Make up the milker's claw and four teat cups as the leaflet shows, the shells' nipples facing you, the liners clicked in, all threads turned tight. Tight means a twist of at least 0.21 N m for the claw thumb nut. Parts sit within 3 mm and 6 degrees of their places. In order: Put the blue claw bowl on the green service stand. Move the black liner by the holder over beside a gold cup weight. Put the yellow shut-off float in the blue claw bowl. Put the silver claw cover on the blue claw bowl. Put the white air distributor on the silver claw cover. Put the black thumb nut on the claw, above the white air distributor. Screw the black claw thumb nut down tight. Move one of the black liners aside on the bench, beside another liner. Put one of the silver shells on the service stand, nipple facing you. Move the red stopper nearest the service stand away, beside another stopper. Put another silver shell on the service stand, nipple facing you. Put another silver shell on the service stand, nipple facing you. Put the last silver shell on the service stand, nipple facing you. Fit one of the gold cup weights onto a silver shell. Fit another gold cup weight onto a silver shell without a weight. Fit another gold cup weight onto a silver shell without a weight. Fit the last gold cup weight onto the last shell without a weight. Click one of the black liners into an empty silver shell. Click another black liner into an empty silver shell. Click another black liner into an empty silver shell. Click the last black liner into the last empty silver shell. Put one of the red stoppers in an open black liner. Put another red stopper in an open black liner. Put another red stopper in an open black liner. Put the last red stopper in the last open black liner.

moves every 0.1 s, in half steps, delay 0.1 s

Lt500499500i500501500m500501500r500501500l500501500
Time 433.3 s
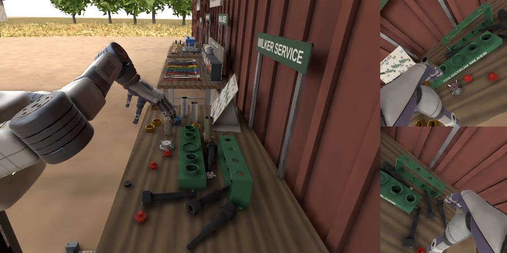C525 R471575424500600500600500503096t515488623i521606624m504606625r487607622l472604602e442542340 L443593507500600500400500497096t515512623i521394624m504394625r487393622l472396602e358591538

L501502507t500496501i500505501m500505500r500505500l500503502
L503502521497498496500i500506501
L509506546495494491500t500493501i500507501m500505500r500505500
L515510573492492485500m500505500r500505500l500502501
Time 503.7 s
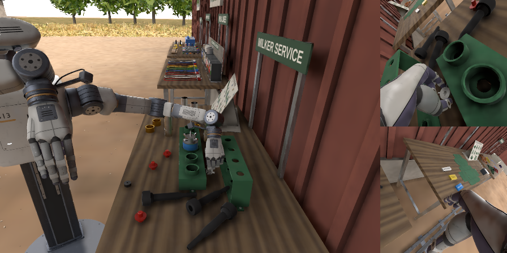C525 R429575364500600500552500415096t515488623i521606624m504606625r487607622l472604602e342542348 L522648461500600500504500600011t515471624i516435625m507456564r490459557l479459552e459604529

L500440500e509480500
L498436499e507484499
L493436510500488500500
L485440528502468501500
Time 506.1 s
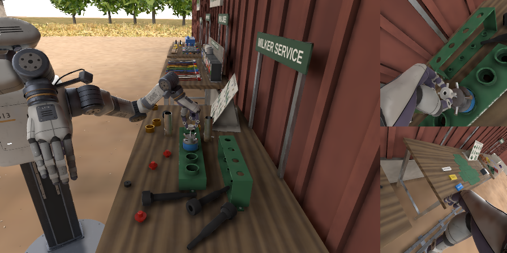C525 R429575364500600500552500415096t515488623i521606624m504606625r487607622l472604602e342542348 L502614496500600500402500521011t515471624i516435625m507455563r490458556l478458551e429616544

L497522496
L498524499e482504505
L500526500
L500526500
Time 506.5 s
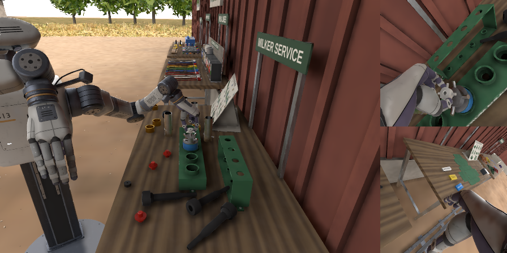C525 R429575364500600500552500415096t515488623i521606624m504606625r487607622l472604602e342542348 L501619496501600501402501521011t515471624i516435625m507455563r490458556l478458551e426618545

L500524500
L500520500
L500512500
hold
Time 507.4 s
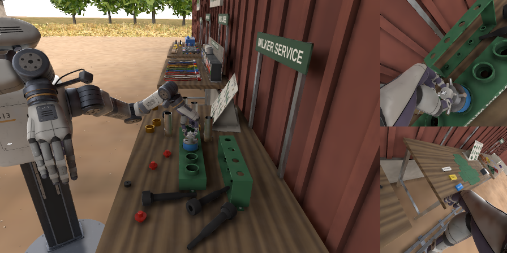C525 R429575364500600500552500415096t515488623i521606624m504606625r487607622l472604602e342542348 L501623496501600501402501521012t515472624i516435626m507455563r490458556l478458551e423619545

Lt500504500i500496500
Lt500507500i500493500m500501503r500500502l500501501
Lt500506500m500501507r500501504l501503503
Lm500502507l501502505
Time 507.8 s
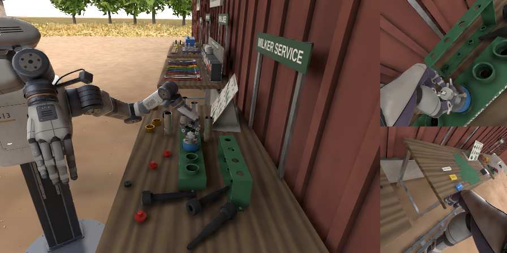C525 R429575364500600500552500415096t515488623i521606624m504606625r487607622l472604602e342542348 L501623496501600501402501521020t515477624i515429626m507456564r490458557l478459551e423619545

Lt500501500m500501507r500501506
Lm500500505l500500502
Lr500501505l500499503
Lr500500502
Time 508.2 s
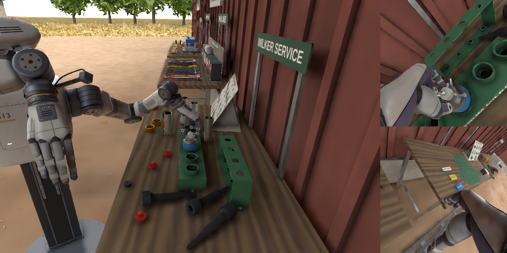C525 R429575364500600500552500415096t515488623i521606624m504606625r487607622l472604602e342542348 L501623496501600501402501521023t515479624i515427626m507457573r490459564l478461556e423619545

Lr500500502l500500503
hold
hold
L500492500m500500501l501500501
L500482500
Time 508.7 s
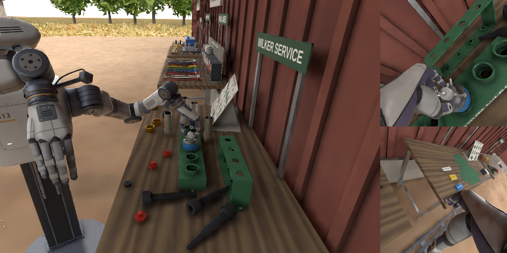C525 R429575364500600500552500415096t515488623i521606624m504606625r487607622l472604602e342542348 L501623496501600501402501521023t515479624i515427626m507456574r490460566l478461559e423619545

L500468500
L500460500
L500462500
L500474500
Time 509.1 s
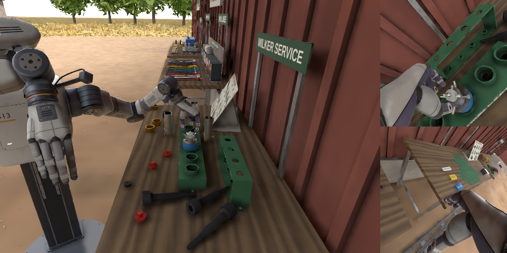C525 R429575364500600500552500415096t515488623i521606624m504606625r487607622l472604602e342542348 L501617496501600501402501521023t515479624i515427626m507456574r490460566l479461560e426617545

L500486500
L500496500
hold
hold
B500500502
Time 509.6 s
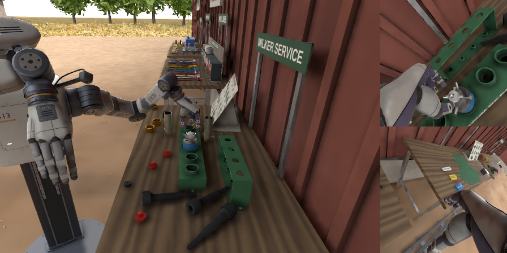C525 R429575364500600500552500415096t515488623i521606624m504606625r487607622l472604602e342542348 L501614496501600501402501521023t515479624i515427626m507456574r490460566l479461560e428616545

B500500509
B500500518
B500500527
B500500536
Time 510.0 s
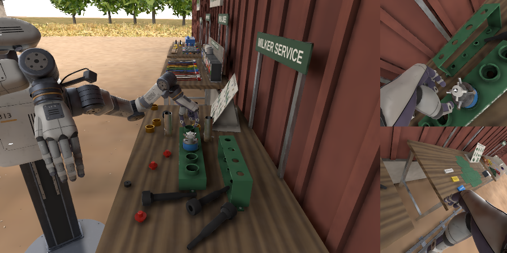C525 R432575367500600500556500417096t515488623i521606624m504606625r487607622l472604602e345542348 L500614502501600501401501517023t515479624i515427626m507456574r490460566l479461560e426616547

B500500545
B500500552
B500500559
B500500566
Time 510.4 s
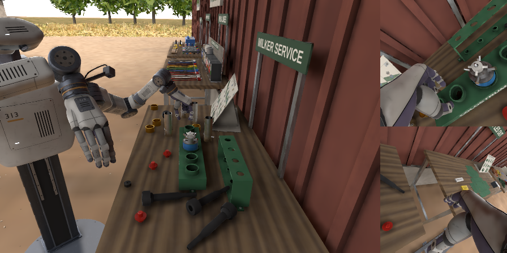C525 R445575381500600500567500426096t515488623i521606624m504606625r487607622l472604602e360542349 L492614524501600501400501503023t515479624i515427626m507456574r490460566l479461560e414616557

B500500570
B500500575
B500500577
B500500580
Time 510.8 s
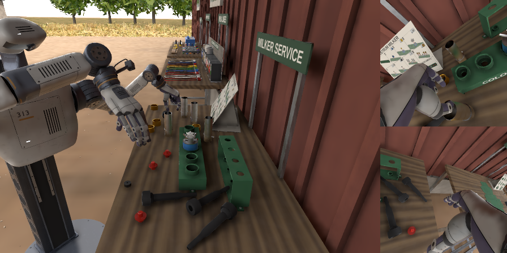C525 R460575405500600500582500442096t515488623i521606624m504606625r487607622l472604602e383542355 L475614555501600501402501481023t515479624i515427626m507456574r490460566l479461560e392616570

B500500581
B500500579
B500500578
B500500576
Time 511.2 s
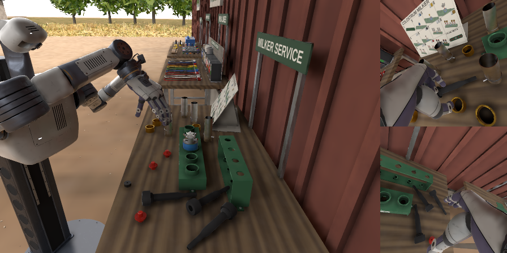C525 R470575436500600500593500464096t515488623i521606624m504606625r487607622l472604602e407542368 L447614585500600501410501457023t515479624i515427626m507456574r490460566l479461560e363616579

B500500571
B500500567
B500500562
B500500556
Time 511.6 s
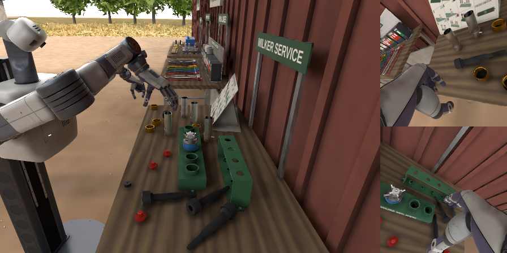C525 R472575464500600500599500485096t515488623i521606624m504606625r487607622l472604602e426542385 L418614604500600502421501439023t515479624i515427626m507456574r490460566l479461560e337616580

B500500548
B500500540
B500500531
B500500522
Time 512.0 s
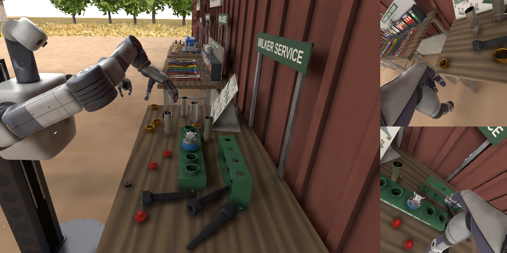C525 R470575482500600500600500499096t515488623i521606624m504606625r487607622l472604602e437542399 L397614614500600502430501428023t515479624i515427626m507456574r490460566l479461560e318616578

B500500513
hold
hold
R500500487 L507502490498504499500t500502500i500498500 B500500500
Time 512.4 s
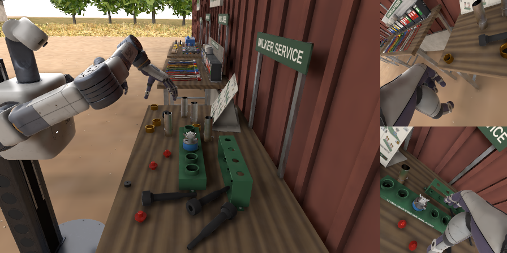C525 R469575486500600500600500502096t515488623i521606624m504606625r487607622l472604602e439542403 L392614615500600502433501426023t515479624i515427626m507456574r490460566l479461560e313616577

R501500470 L513508477495508497500
R501498441 L526514455490514498500t500502500
R500498414 L537520435486522498500
R501498394 L549524419482528496500
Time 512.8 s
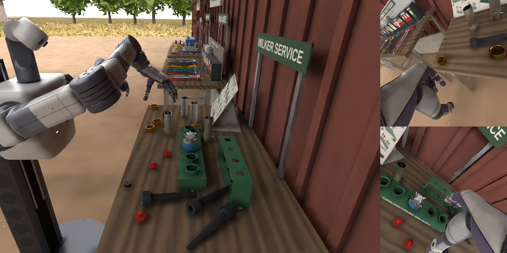C525 R469575478500600500600500502096t515488623i521606624m504606625r487607622l472604602e439542397 L396616609501600497428498431025t515481624i515425626m507456574r490460566l479461560e314617576

R501498384 L555530411478530494500
R502498382 L557532405478532494500
R502498382 L557532405478532494500e518506508
R502498382 L557530405478532494500
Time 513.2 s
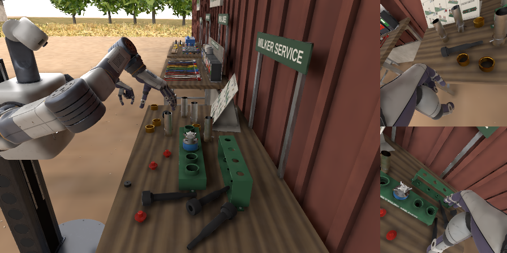C525 R470575455500600500600500502096t515488623i521606624m504606625r487607622l472604602e435545376 L407622590502598483414493449026t515481624i515425626m507456574r490460566l479461560e317620577

R500498381 L557530405477532493500
R500498381 L557530405477532493500
R502498382 L556532407478532494500
R502496382 L556532407478532494500
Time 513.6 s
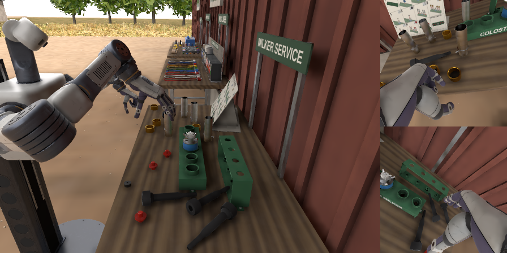C525 R470574430500600500600500502096t515488623i521606624m504606625r487607622l472604602e426551355 L418628570500594467405490471026t515481624i515425626m507456574r490460566l479461560e322621580

R501498384 L556532407478530494500
R501498384 L559532406478530494500
R501498384 L557530405478532494500
R502498391 L552528403484532492500
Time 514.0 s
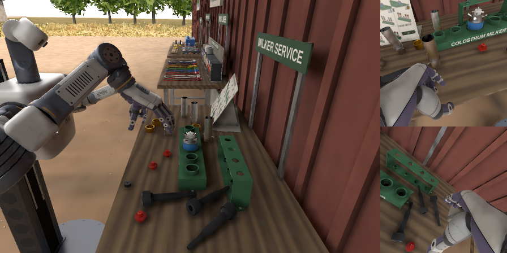C525 R470574406500600500600500502096t515488623i521606624m504606625r487607622l472604602e412557339 L430635550494589454401490494026t515481624i515425626m507456574r490460566l479461560e331621584

R502498402e438520458 L544524397489532490500
R501498428e454510472 L535516393496532489500
R500498453 L526510387501534489500
R501500478 L515504383508534488500
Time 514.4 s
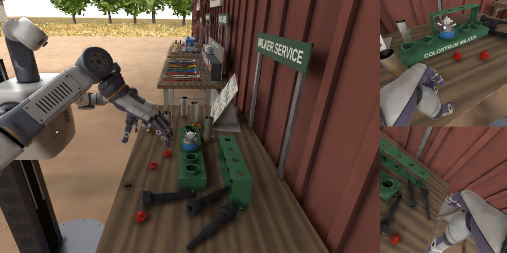C525 R471573389500600500600500502096t515488623i521606624m504606625r487607622l472604602e400562330 L438639529487586451402496518026t515481624i515425626m507456574r490460566l479461560e345619589

L507500382513532486500
L500496381516532485500e604540476
L499494378517532483500e612564449
L498492380518532484500e616568431
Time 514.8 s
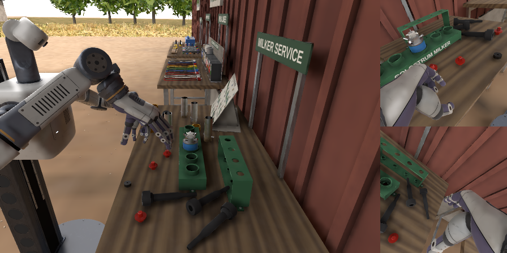C525 R471574387500600500600500502096t515488623i521606624m504606625r487607622l472604602e399562329 L439639505485591462409501540026t515481624i515425626m507456574r490460566l479461560e364620590

L498492380518532484500e618560416
L497494379518532486500
L495496378518532486500
L497496379518532486500
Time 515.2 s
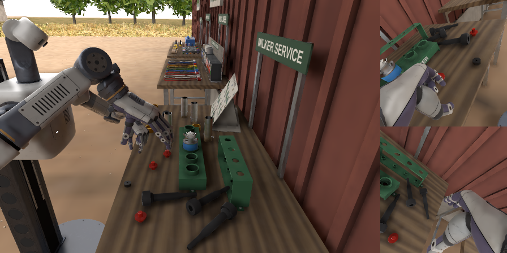C525 R471573387500600500600500502096t515488623i521606624m504606625r487607622l472604602e399562329 L438638481488597477420504560026t515481624i515425626m507456574r490460566l479461560e389633574

L496494381518532486500
L496494381518532486500
L493496382516530485500
L494508395515528487500
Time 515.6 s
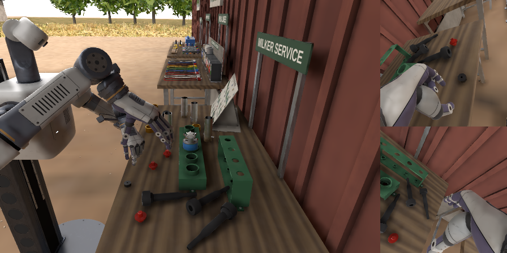C525 R471573387500600500600500502096t515488623i521606624m504606625r487607622l472604602e399562329 L438637458494600492436502577026t515481624i515425626m507456574r490460566l479461560e410635551

L496520414512524488500
L498528448508514493500
L499528478
L500518496
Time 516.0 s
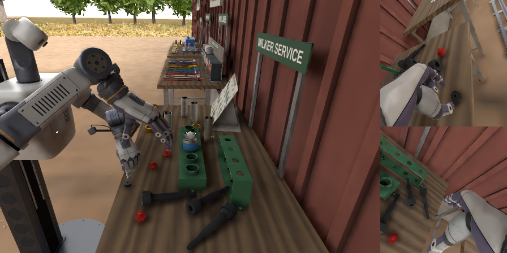C525 R471574387500600500600500502096t515488623i521606624m504606625r487607622l472604602e399562329 L438641443500600501447499585026t515481624i515425626m507456575r490460566l479461560e419634535

hold
hold
hold
L500512500
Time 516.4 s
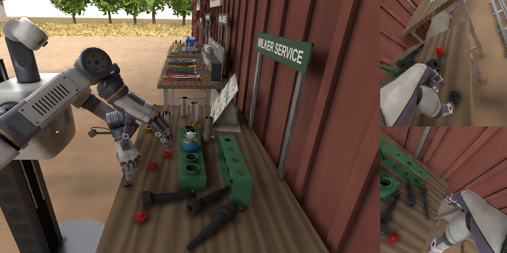C525 R471573387500600500600500502096t515488623i521606624m504606625r487607622l472604602e399562329 L438643443500600500447500585026t515481624i515425626m507456574r490460566l479461560e418635535

L497526501
L497540501
L498544499
L500540500
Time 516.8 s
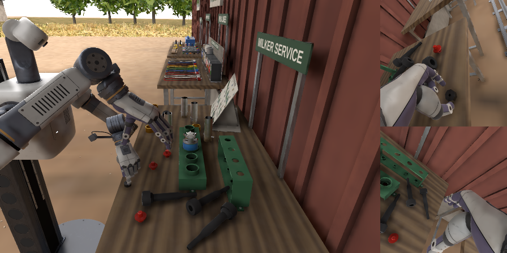C525 R471573387500600500600500502096t515488623i521606624m504606625r487607622l472604602e399562329 L437649443500600500447500585026t515481624i515425626m507456575r490460566l479461560e416637536

L500528500
L500516500
hold
hold
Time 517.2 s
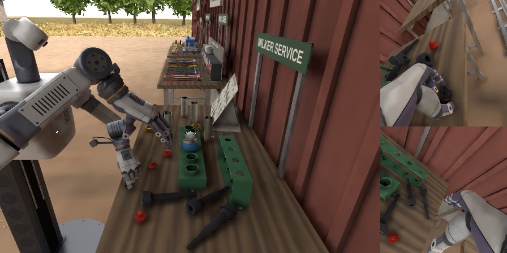C525 R471573387500600500600500502096t515488623i521606624m504606625r487607622l472604602e399562329 L437654443500600500447500585026t515481624i515425626m507456575r490460566l479461560e413639538

Lt500495500i500506500
hold
Lt500495500i500506500
Lt500496500i500507499
Lt500496500i500507500
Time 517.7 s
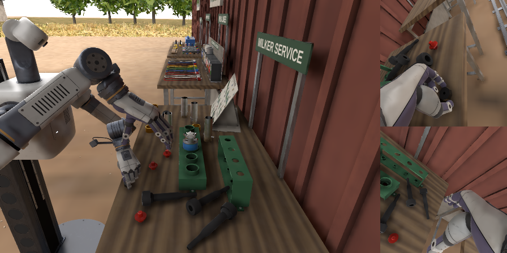C525 R471573387500600500600500502096t515488623i521606624m504606625r487607622l472604602e399562329 L437654443500600500447500585018t515477624i516430626m507456574r490460566l479461560e413639538

Lt500496500i500506500
Lt500498499i500502499
Lt500492498i501507497m500500498r500500498l500500498
Lt501487497i502512496m500500497r500500497
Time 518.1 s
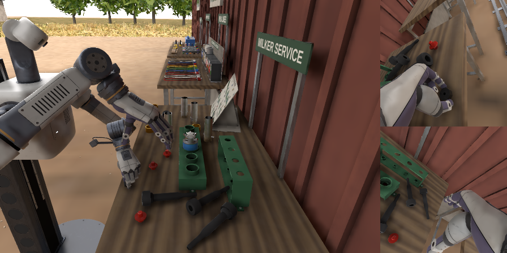C525 R471573387500600500600500502096t515488623i521606624m504606625r487607622l472604602e399562329 L437654443500600500447500585015t515475625i515434626m507456575r490460566l479461560e413639538

Lt501486496i502513496l501500497
Lm500500497r500500497
Lm500500497r500500497l501499498
Lt501487497i502513496m500500497l500500498
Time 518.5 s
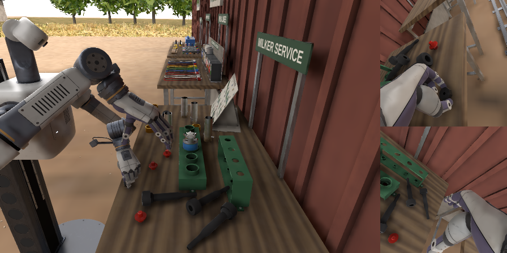C525 R471573387500600500600500502096t515488623i521606624m504606625r487607622l472604602e399562329 L437654443500600500447500585013t515473624i516435625m507456571r490460563l479460557e413639538

Lm500500497r500500497l500500498
hold
Li501513496m500500497r500499497l500499498
hold
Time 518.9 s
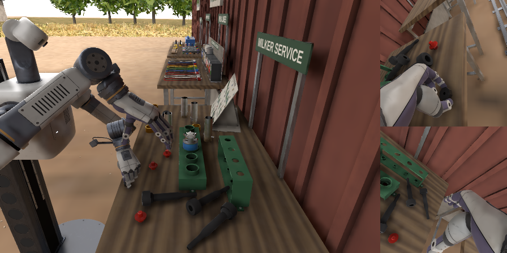C525 R471573387500600500600500502096t515488623i521606624m504606625r487607622l472604602e399562329 L437654443500600500447500585013t516473624i516435625m507456567r490460560l479460554e413639538

Ri501500500r500492501l500499501 Lm500500497r500499497l500499498
Ri502500500m501500500r500462496l502480507
Rm502500500r502437471l505448498
Ri502500500m502500500r502446450l507437471 Lm500499498r500499499l500499499
